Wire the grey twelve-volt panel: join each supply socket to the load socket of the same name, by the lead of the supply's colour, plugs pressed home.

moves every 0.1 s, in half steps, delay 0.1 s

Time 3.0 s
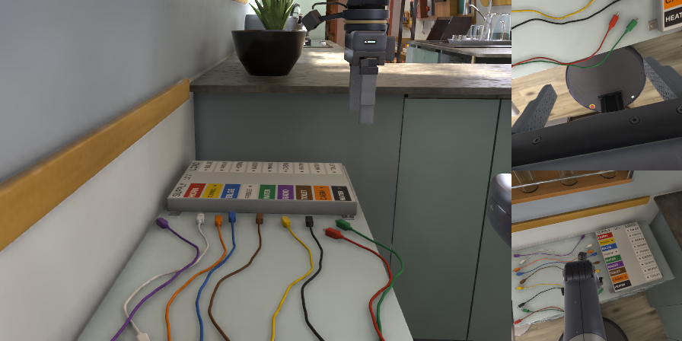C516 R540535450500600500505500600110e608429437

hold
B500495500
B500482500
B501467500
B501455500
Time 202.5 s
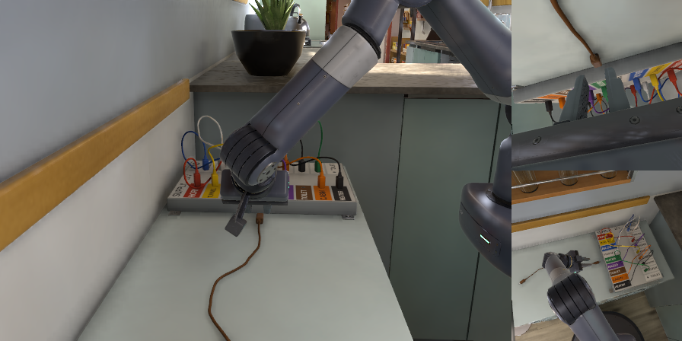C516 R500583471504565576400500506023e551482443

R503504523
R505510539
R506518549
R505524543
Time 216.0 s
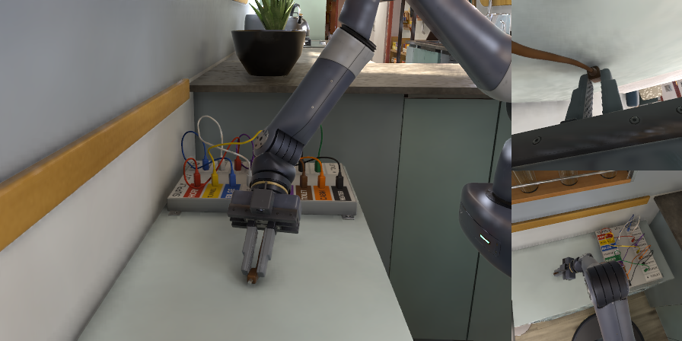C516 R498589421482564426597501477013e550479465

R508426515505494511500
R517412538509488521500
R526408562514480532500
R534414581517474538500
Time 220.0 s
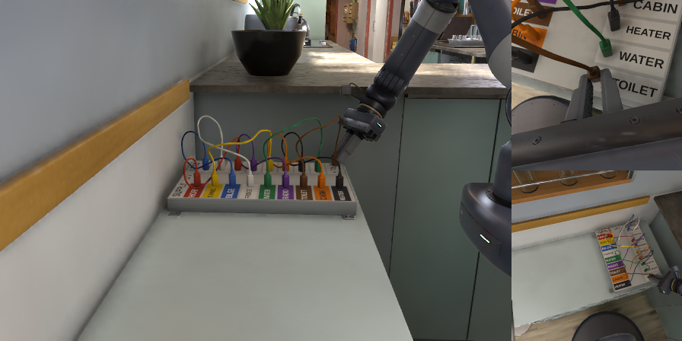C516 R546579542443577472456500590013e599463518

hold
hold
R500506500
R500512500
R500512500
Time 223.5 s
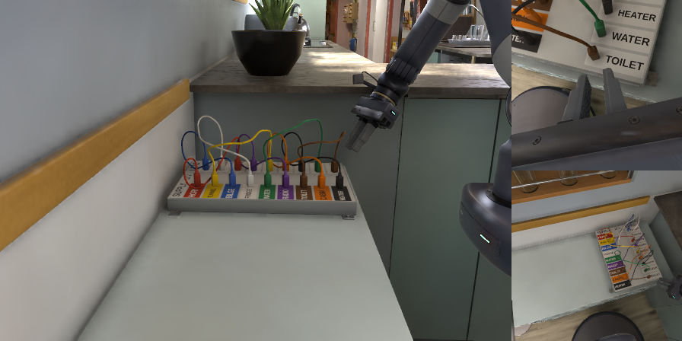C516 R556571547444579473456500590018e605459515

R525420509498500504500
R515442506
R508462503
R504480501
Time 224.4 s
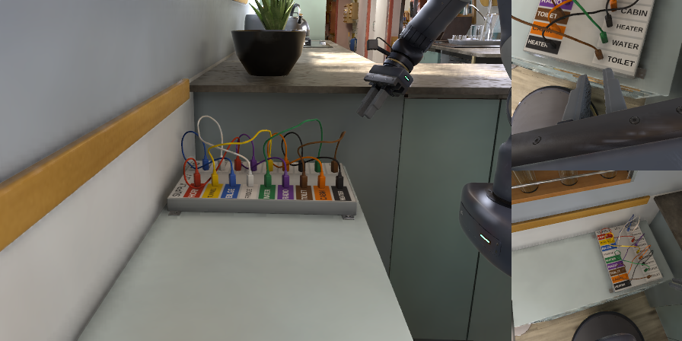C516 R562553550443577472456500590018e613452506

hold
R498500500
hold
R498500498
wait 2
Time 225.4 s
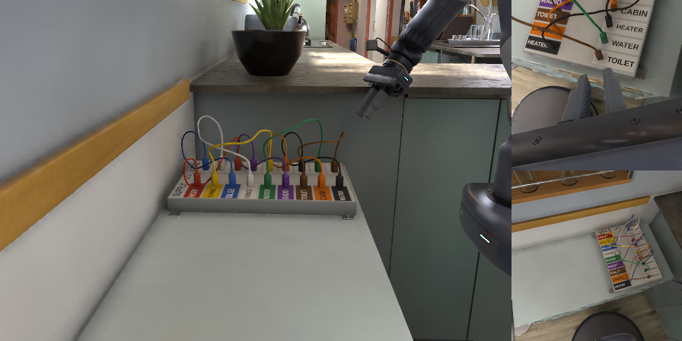C516 R561553550443577472456500590018e612452506

hold
hold
hold
hold
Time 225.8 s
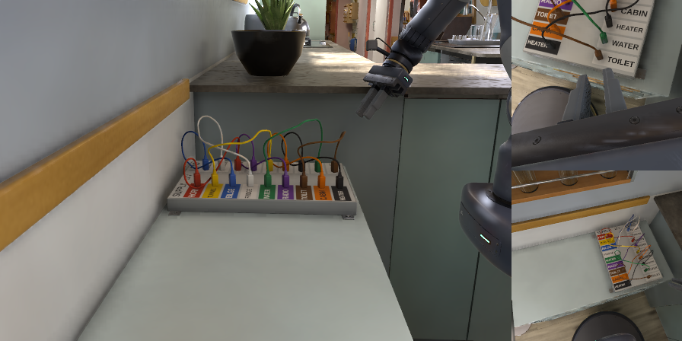C516 R561553550443577472456500590018e612452506

done
